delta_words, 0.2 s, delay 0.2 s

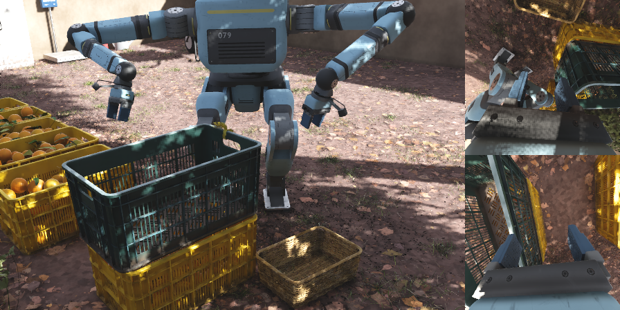R -454 516 1735, -23 92 -32, -64 10 76, 83. L 267 538 1652, -26 95 16, -78 -11 -62, 49. Camera 1149, -1 37 93, 100 3 0

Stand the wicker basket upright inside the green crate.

R right 1 up 13 away 70 open 7 L right 89 down 28 away 4 tipnear 2 cw 1 tipright 1
